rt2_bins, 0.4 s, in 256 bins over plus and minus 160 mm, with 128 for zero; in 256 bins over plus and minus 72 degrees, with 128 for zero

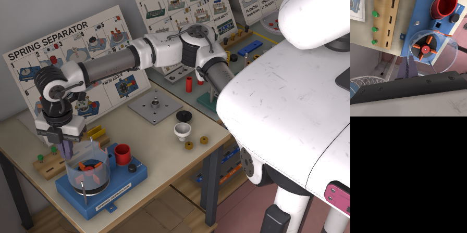R 697 211 139, 0 1 -100, -85 -52 0, 3. Base. Camera -70 582 989, 53 -53 -67, -70 -71 0

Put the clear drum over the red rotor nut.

0 128 128 108 128 128 128 255 128 128 128
